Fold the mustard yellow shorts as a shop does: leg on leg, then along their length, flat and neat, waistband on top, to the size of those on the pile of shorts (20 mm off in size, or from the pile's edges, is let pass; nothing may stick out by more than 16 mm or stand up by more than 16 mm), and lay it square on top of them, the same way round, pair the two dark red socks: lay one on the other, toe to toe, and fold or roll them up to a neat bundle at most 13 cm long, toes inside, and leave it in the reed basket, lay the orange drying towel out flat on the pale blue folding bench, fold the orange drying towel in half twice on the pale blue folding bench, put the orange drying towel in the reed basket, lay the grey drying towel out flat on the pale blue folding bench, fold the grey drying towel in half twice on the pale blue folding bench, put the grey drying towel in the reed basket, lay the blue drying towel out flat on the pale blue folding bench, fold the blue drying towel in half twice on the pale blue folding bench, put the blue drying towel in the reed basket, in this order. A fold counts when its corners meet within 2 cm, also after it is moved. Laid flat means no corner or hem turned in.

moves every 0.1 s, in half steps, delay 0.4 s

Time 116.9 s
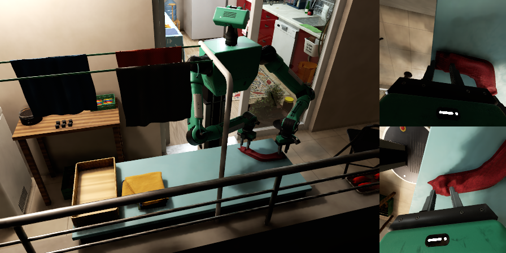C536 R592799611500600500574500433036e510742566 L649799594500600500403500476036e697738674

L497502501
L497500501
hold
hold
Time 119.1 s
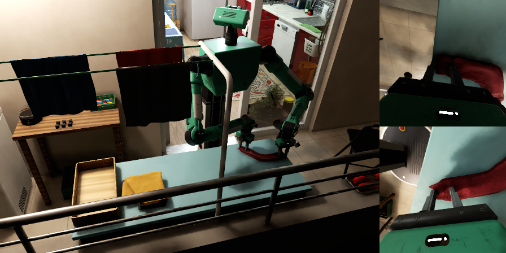C536 R591805612501600500574499432036e509744568 L650805595500600500403500476036e696739675

R497504501501500503490 L499504502501500498490
hold
R497504503500500500500
R497504501500500500492 L501502503501500498492
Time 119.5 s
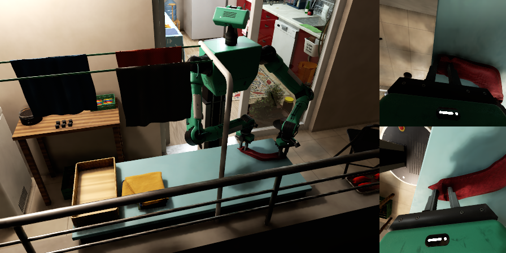C536 R592805612501600500574499432027e509744568 L650805595500600500403500476027e696739675

hold
L501504503
hold
R497502503502500501495 L501504503500500500495
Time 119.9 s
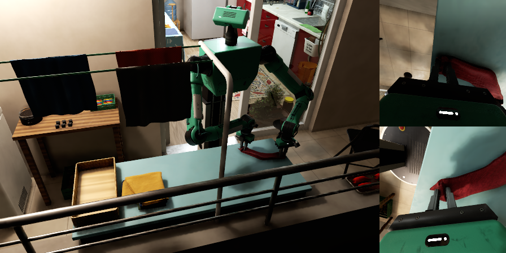C536 R592805612501600500574499432017e509744568 L649805595500600500403500476017e696739675

R497504503502500501495 L501504503500500500495
hold
hold
hold
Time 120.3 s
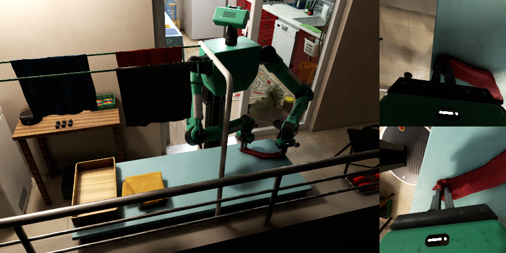C536 R592805612501600500574499432004e509744568 L649805595500600500403500476004e696739675

R497504503500500500490 L501504503501500498490
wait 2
L501502503
hold
L501504503
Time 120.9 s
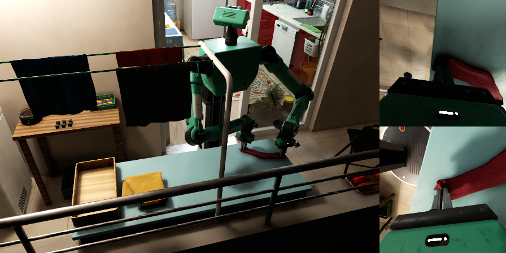C536 R592805612501600500574499432004e509744568 L649805595500600500403500476003e696739675

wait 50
R497494501500496504500 L501502503501500503500
R500486500503494508500 L501502503499500508500
R505476498505494509500 L501502503496498514500
R511470496502492510500 L501500503497498516500
R514468493502490510500 L499500502496500518500
R517472492505490509500 L499500502495500517500
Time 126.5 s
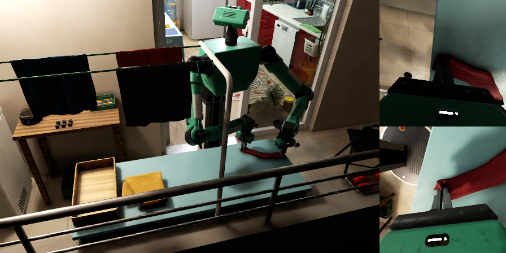C536 R592805612500600500574500433004e509744568 L649805595499600500403499476003e696739675

R520476489503492508500 L499498502495500515500
R525478489504492506500 L497498501497500516500
R525482489504492506500 L497498501497500516500
R525484487504492506500 L497496501495500515500
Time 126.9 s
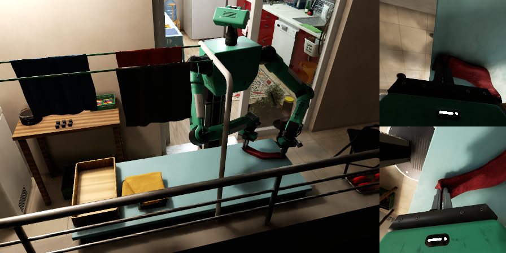C536 R594798611492600503579508439004e517741565 L649805595485599497404485476003e698738680

R525486487502492505500 L497496501495500515500
R528490486502492505500 L497496501496500514500
R528496486504492506500 L497496501496500514500
R530500487504492506500 L497496501495500515500
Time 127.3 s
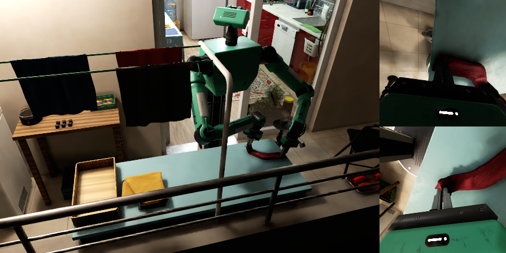C536 R599795609487599505581513443004e522739564 L649804595475597495406475477003e699737683

R528502486504494506500 L497498501495500515500
R528502486504492506500 L497498501495498515500
R527506488504492506500 L497496501497498512500
R527510488504492506500 L497496501499500508500
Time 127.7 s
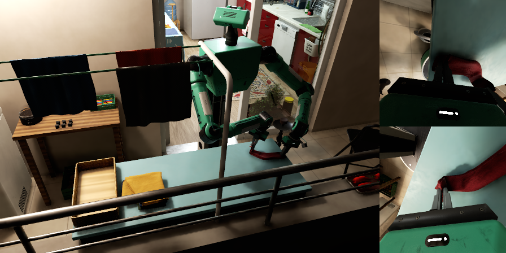C536 R606793605482598507584519449004e530736564 L649804595465593492410464478003e700736686

R523516488506490507500
R517522490506490507500 L496498500498500504500
R514526493506490507500
R509528495506492507500
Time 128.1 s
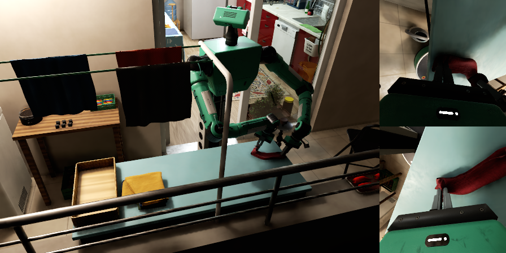C536 R612794602477597509585525454004e537734565 L649804595455588489414453478003e700736689

R505522498505494504500
R500514500504496502500
hold
R497500501
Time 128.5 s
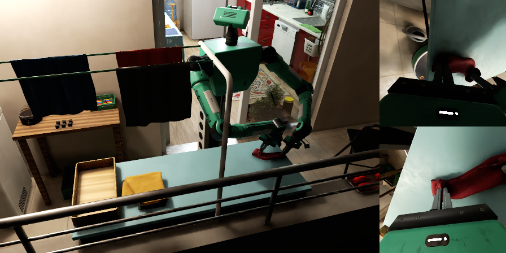C536 R617799600470595511587532462004e544734568 L649804595452587488416451479003e700736689

hold
hold
R497498501500500500514
hold
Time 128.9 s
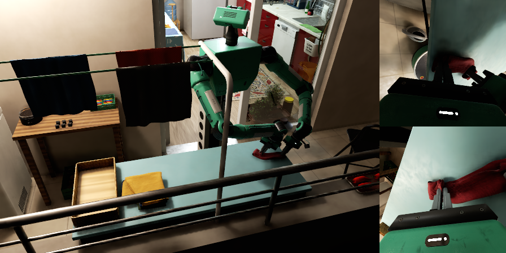C536 R618802600468594513587535465004e546735570 L649803595452587488416451479003e700736689

hold
hold
hold
hold
hold
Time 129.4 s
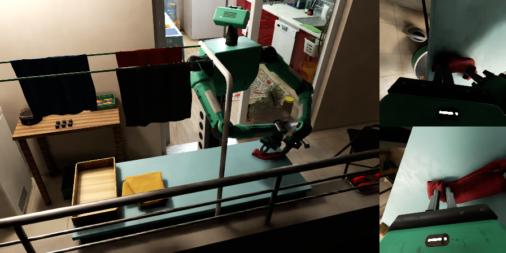C536 R618802600468594513587535465018e546735570 L649803595452587488416451479003e700736689

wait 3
R506498496496500494500
R516496494493500486503
R518486495492500479500
R518476495490500474504
R511464496490502474500
R499456497492502479506
R485456500496504485500
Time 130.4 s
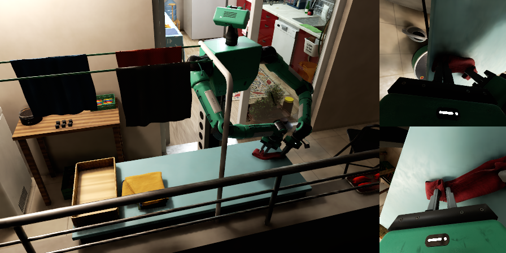C536 R620802599472595510589530464021e546734569 L649803595452587488416451479003e700736689

R473462501496506489504
R465466500497506492500
R460468497498504495504
R458474497498504495500
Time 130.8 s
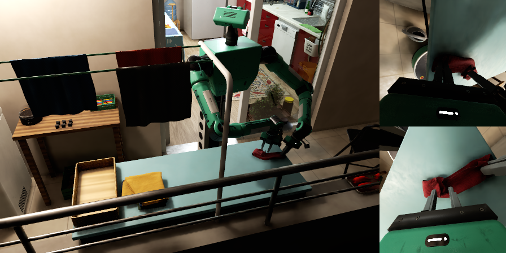C536 R623795598490599503592511462031e540733565 L649803595452587488416451479003e700736689

R457478494498504495507
R455482493499504493500
R454486490502504490505
R454490490504504491500
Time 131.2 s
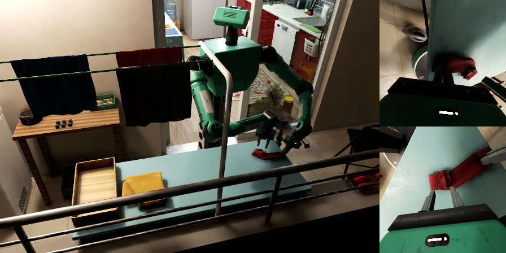C536 R616787597497600501591503458039e531731561 L649803595452587488416451479003e700736689

R454492490503504493504
R454492490501504492500
R452492490501504492504
R452494490503504493500
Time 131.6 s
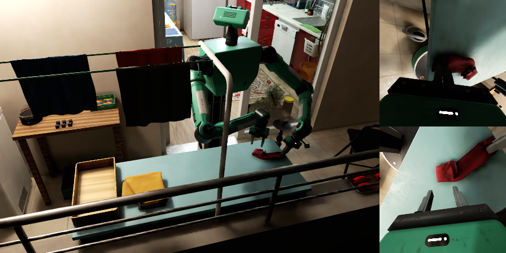C536 R606783595503600501589498455051e519731557 L649804595452587488416451479003e700736689

R452494490502502495503e439486495
R452494490502502495500e439484495
R454496490502504495504
R454496490502504495500
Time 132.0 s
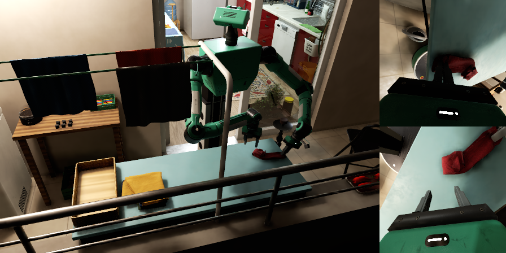C536 R595781592510599502587492452059e501730556 L649803595452587488416451479003e700736689

R454496490502502495503
R451498491502502495500
R454498490501502494500
R466496494500502496500
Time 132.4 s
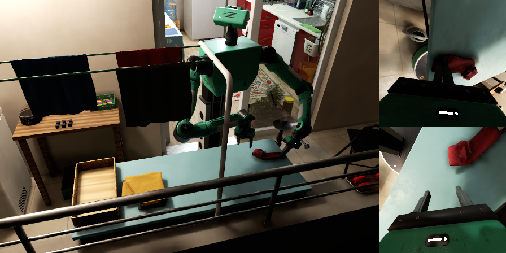C536 R585781590515599504586489450066e487727556 L649804595452587488416451479003e700736689

R477498497501502498500
R489500500501500498500
hold
hold
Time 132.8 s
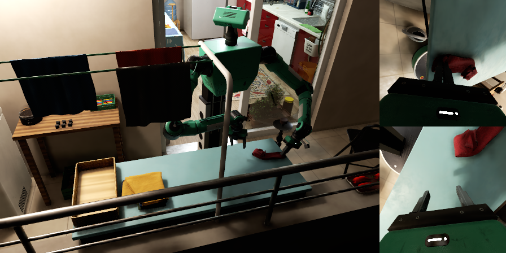C536 R576780588519598504585486449069e477724558 L649803595452587488416451479003e700736689

R496498498500500500503 L499492502502502496500
R492498494500500500505 L497484501501506492500
R487500490 L495478502501508487500
R485500489500500500503 L492476503503510484500
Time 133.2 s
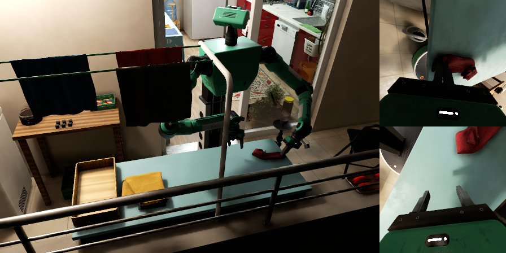C536 R573780587520598505584485448069e473723559 L649803595452587488416451479003e700736689

R485498489 L488472503504510482500
R485498489500500500503 L485472504504510482500
R485498489 L482474505504510482500
R485498489 L481476504504510482500
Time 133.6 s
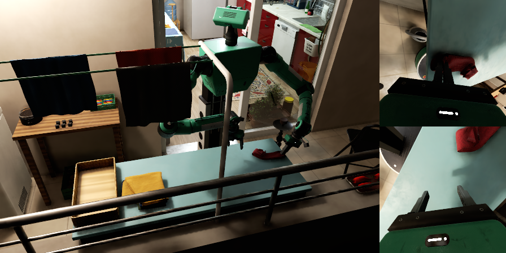C536 R572780586520598505584485448074e471722559 L649801595457590491412456481003e700735688

R485498489 L478478505502510481500
R487500490500502500505 L476480505501510483500
R486500492 L475482507501510483500
R486498492500500500500 L473484506501510483500
